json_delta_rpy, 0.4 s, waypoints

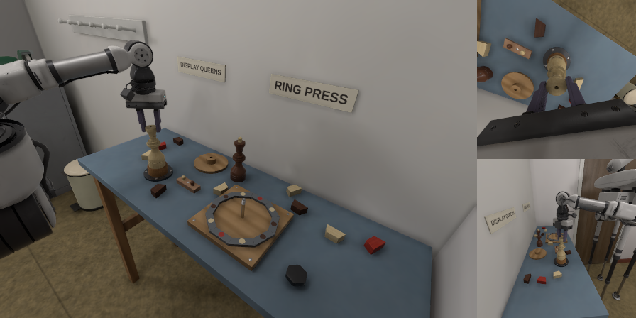R 683 192 183, 0 0 -100, -49 87 0, 36. Base. Camera 189 -365 498, 77 36 -52, 45 -89 5

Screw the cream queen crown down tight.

{"arm": {"position": {"x": 0.0, "y": -0.1, "z": 0.0}, "rotation": {"roll": 0.7, "pitch": 0.2, "yaw": -1.0}, "grip": 0.47}, "base": {"forward": -0.1, "left": 0.1, "turn_left": 0.0}}
